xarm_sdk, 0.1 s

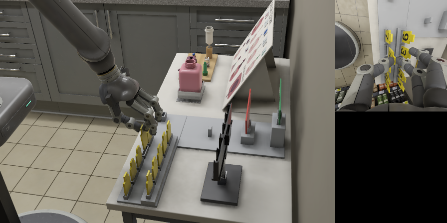R 502 96 117, 33 3 -94, 94 -5 33, 0, tips 0 -3 172, 30 54 178, 0 20 180, -30 54 178. Base. Camera 813 -834 835, -19 80 -57, 98 19 -6
arm.set_servo_cartesian([501.9, 96.0, 117.4, 160.7, -2.7, 87.7])
arm.set_gripper_position(0)
arm.move_thumb(0.0, -3.4, 172.3)
arm.move_index(30.3, 54.3, 178.0)
arm.move_middle(0.0, 19.8, 180.4)
arm.move_ring(-30.3, 54.0, 177.8)
base.move(0.0, 0.0, 0.0)

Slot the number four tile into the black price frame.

arm.set_servo_cartesian([518.4, 89.8, 162.9, 160.9, -2.8, 87.8])
arm.set_gripper_position(2)
arm.move_thumb(0.0, -2.2, 172.2)
arm.move_index(30.3, 55.0, 178.0)
arm.move_middle(0.0, 12.6, 178.2)
arm.move_ring(-30.3, 54.3, 177.8)
base.move(0.1, 0.0, 0.0)
